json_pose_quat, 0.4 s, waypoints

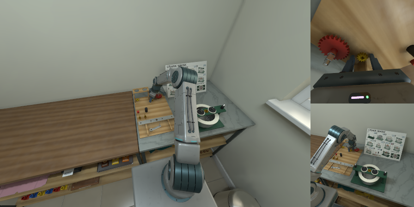R 699 -11 22, 17 23 -96, -81 59 0, 46. Base. Head -14 46. Camera 2 130 696, 68 -17 -72, -25 -97 0
{"arm": {"position": [0.699, -0.011, 0.022], "rotation": [0.131, -0.446, 0.883, 0.067], "gripper": 0.046}, "base": [0.000, 0.000, 0.000], "head": [-0.248, 0.799]}

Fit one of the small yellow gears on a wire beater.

{"arm": {"position": [0.699, -0.011, 0.025], "gripper": 0.024}}
